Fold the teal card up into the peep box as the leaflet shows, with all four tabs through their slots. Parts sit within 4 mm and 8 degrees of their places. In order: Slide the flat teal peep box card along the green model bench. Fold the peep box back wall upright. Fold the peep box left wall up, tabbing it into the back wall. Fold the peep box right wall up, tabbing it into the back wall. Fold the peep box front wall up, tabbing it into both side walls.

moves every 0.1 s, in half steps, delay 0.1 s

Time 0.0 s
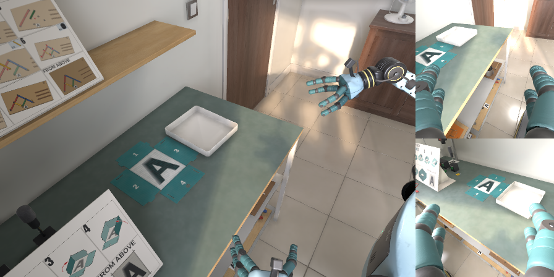C542 R585630441408540497499504600112t519434631i519566631m481566631r481434631e698648425 L526655324509535593599511487112t519566631i519434631m481434631r481566631e544702245

R502498499 L502500499
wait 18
R501494497e502494499 L501494497
R501482497e502482499 L501480497e500482500
R501464497e502464499 L501462497e500464500
R503444498e497452502 L502444499e497446499
R503432498e492448507 L502432499e492436498
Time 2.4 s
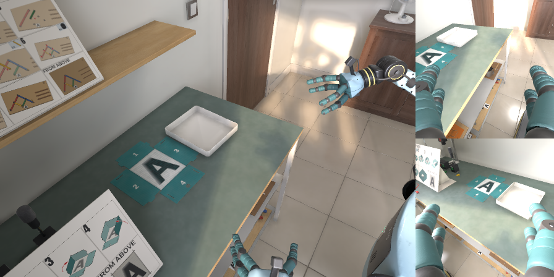C542 R585627441408540497499504600112t519434631i519566631m481566631r481434631e698644425 L526651324509535593599511487112t519566631i519434631m481434631r481566631e543698245

R502430499e491448508 L502430499e492434498
R501434497e494446506 L502436499e495438499
R501440497e497444502 L502442499e500444500
R501448497e506440494 L501450497e505450501
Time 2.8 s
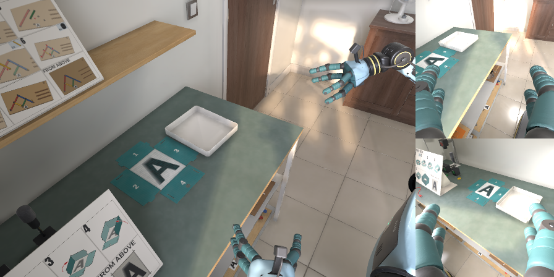C542 R585616441408540497499504600112t519434631i519566631m481566631r481434631e697636426 L526640324509535593599511487112t519566631i519434631m481434631r481566631e542687244

R502462499e512442488 L502462496e511462503
hold
hold
L502498499
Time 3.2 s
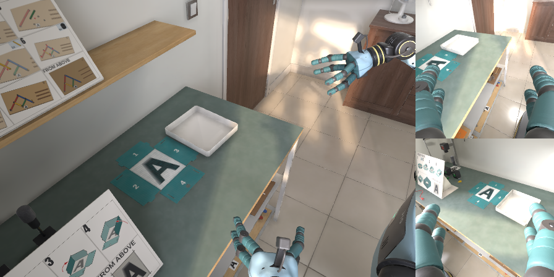C542 R585610441408540497499504600112t519434631i519566631m481566631r481434631e698628425 L526635324509535593599511487112t519566631i519434631m481434631r481566631e544683245

hold
hold
hold
hold
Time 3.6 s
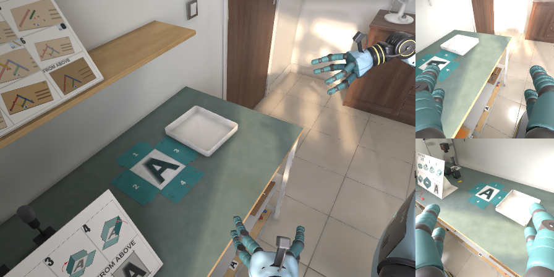C542 R585610441408540497499504600112t519434631i519566631m481566631r481434631e698628425 L526635324509535593599511487112t519566631i519434631m481434631r481566631e544683245

B506501502
B516504507
R497500499 B529507513
B540510518
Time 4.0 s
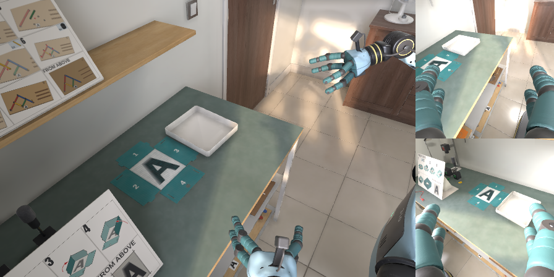C542 R576610443408540495496504600112t519434631i519566631m481566631r481434631e691628429 L520634325506535593599511489112t519566631i519434631m481434631r481566631e540683246

B550513522
B556515525
B559516526
B560515527
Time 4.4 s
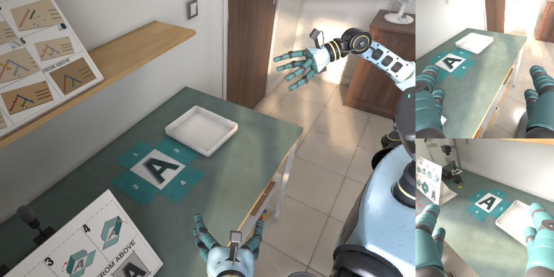C542 R548610449409540489490504599112t519434631i519566631m481566631r481434631e662628443 L499635327500535594599511496112t519566631i519434631m481434631r481566631e524683250

B558515526
B553513524
B545511520
B535509515
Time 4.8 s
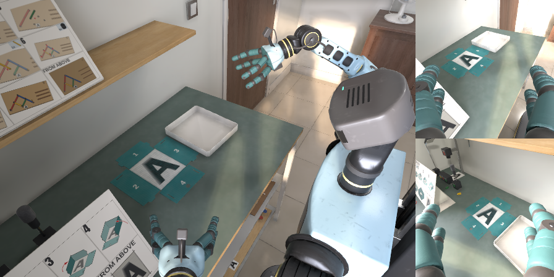C542 R517611453410540483483504598112t519434631i519566631m481566631r481434631e633628455 L477635328494535593599510502112t519566631i519434631m481434631r481566631e508683253

B523506510
hold
hold
hold
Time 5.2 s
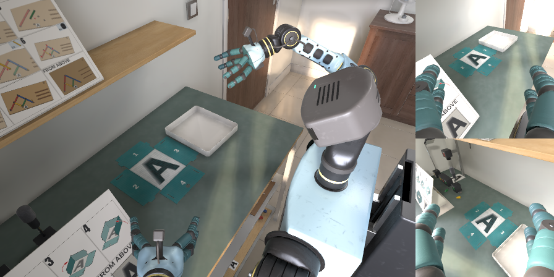C542 R510610453410540481481504598112t519434631i519566631m481566631r481434631e625628457 L472635328492535593599511504112t519566631i519434631m481434631r481566631e504683253

hold
hold
hold
hold
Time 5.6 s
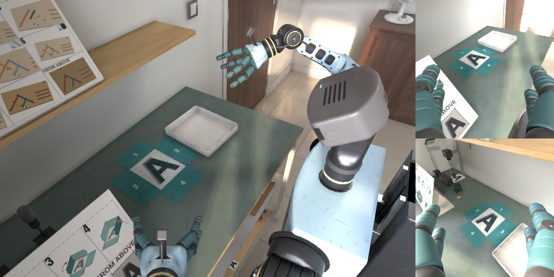C542 R510610453410540481481504598112t519434631i519566631m481566631r481434631e625628457 L472635328492535593599511504112t519566631i519434631m481434631r481566631e504682253

hold
hold
hold
hold
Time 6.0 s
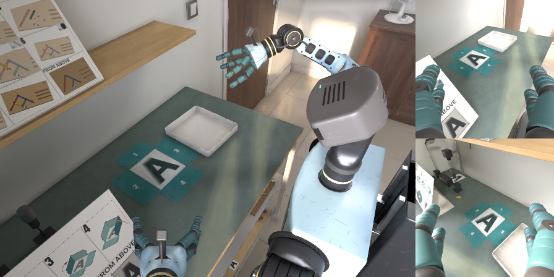C542 R511610453410540481481504598112t519434631i519566631m481566631r481434631e625628457 L473635328492535593599511504112t519566631i519434631m481434631r481566631e504683253

hold
hold
E499501
E485517
E458545
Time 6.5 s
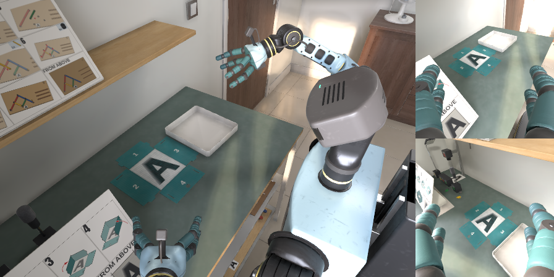C542 R511610453410540481481504598112t519434631i519566631m481566631r481434631e625628457 L472635328492535593599511504112t519566631i519434631m481434631r481566631e504683253

E430576
E413594
E417590
E440564
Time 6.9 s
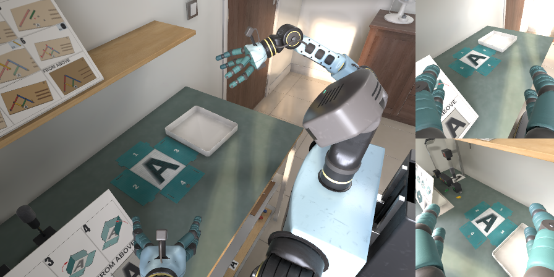C542 R510610453410540481481504598112t519434631i519566631m481566631r481434631e625628457 L472635328492535593599511504112t519566631i519434631m481434631r481566631e504683253

hold
hold
hold
hold
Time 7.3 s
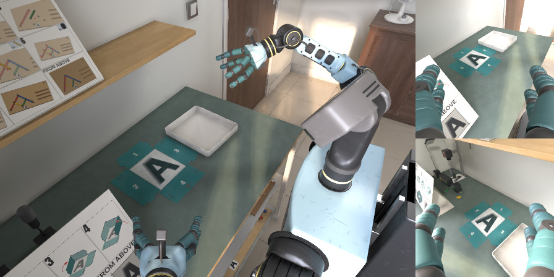C542 R510610453410540481481504598112t519434631i519566631m481566631r481434631e625628457 L472635328492535593599511504112t519566631i519434631m481434631r481566631e504683253

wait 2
R501506499496506499500t500503500i500497500m500497500r500503500 L499506510497500503500t500497500i500504500m500504500r500496500
R499516499490512496500t500512500i500488500m500488500r500512500 L495516526492500506500t500488500i500512500m500512500r500488500
R497534500477526492500 L488534555483502512500t500488500i500512500m500512500r500488500
R494550500467538488500t500511500i500489500m500489500r500511500 L479548582476504516500t500489500i500511500m500511500r500489500
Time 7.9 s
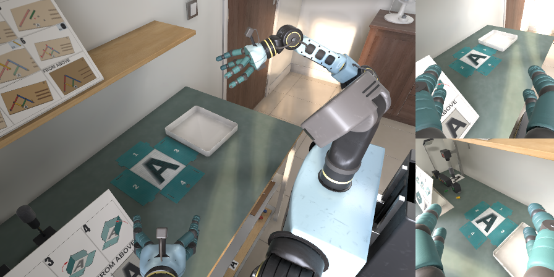C542 R510612453410541483485507599101t519442632i519559632m481559632r481441632e626627456 L472636331492537592599512504102t519558631i519441631m481441631r481559631e503681252

R494564500459548485500t500511499i500490499m500490499r500510499 L473560605469504520500t500489500i500511500m500511500r500489500
R492566500456552482500t500511497i500489499m500489499r500511499 L475564612466504523500t500489496i500511498m500511498r500489498
R494554500463544486500t500511490i500489493m500489493r500511493 L482554594471502522500t500489491i500511493m500511493r500489493
R496540499472534489500t500517483i500487487m500487487r500513487 L487540571478502517500t500484483i500513486m500513486r500487486
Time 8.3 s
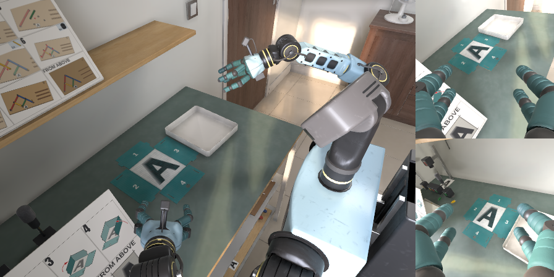C542 R509622454411546497512529595074t519456629i519546631m481546631r481454631e630621453 L468646347490551585597523498074t519544629i519454631m481454631r481546631e493666247

R499528499479524493500t500515484i500484483m500484483r500516483 L492528551483502512500t500485484i500516483m500516483r500484483
R499522499483520495500t500511488i500487485m500487485r500513485 L495522545487502510500t500489488i500513486m500513486r500487486e467386488
R499520499483518495500t500508493i500490489m500490489r500510489 L491520538489500509500t500491493i500510490m500510490r500490490e472396495
R497520500484518493500t500502497i500492493m500492493r500508493 L486520537489498509500t500498498i500508494m500508494r500492494e466432512
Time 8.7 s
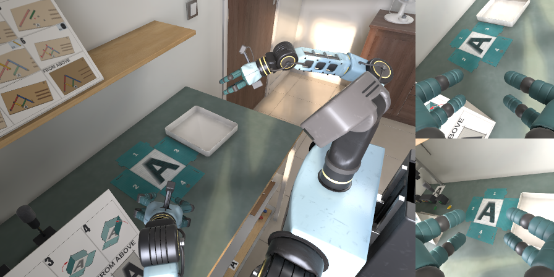C542 R508627454413550504527540588040t519473611i519529614m481529614r481471614e630618452 L466651357487559580595530494040t519527612i519471614m481471614r481529614e487648244

R496528501477526492500t500503498i500498497m500498497r500502497 L478528554483498512500t500497498i500502497m500502497r500498497e432514568
R493540502467538488500i500497498m500497498r500503498 L473536585475502517500t500498499i500502498m500502498r500498498e399570636
R490552502457550484500t500502499 L472546618465504522500t500501500i500499500m500499500r500501500e386584687
R489556503453556482500t500501500i500499499m500499499r500501499 L472548638459506528500t500498499i500504498m500504498r500496498e399556711
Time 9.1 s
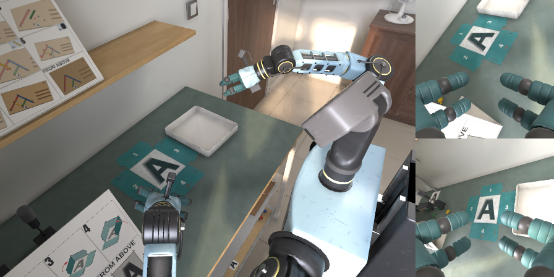C542 R507632455417555510542550576031t519477609i519524609m481524609r481476609e627613451 L463656366483565574593535490032t519523609i519475610m481475610r481524610e474654260

R489554503450558482500t500502500i500497499m500497499r500503499 L475548643457504530500t500499499i500501499m500501499r500499499
R490552502450558482500t500500501i500499500m500499500r500501500 L477546642457504530500t500496498i500505498m500505498r500495498
R492548500450558482500 L477548636458504532500t500500501i500501500m500501500r500499500
R489548500450556482500 L474552633459504530500t500501501i500500501m500500501r500500501
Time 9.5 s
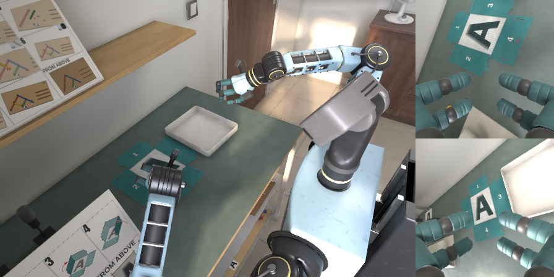C542 R505641456428567519568560542028t519478609i519522609m481522609r481478609e620601450 L458665389475578557587544478027t519521608i519478608m481478608r481522608e464656293

R487548502450556482500 L472562629461504529500t500501501i500499501m500499501r500501501
R487550502450556482500 L472570626462504527500
R489552503450558482500 L474580622465504525500
R489556503450558482500 L475588615468504525500
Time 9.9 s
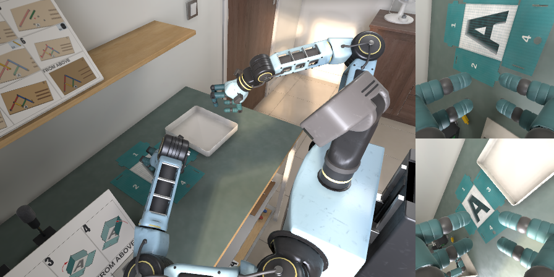C542 R503650457442579519581559501029t519477610i519523609m481523609r481477609e610593448 L453675410463584540579551465028t519522609i519478609m481478609r481522609e466652318

R489560503450558482500 L478596604475504520500
R489566503450558482500 L479602594483502514500
R489574503450556482500e434514525 L481600579492502509500
R489586503450556482500e433526532 L484592565
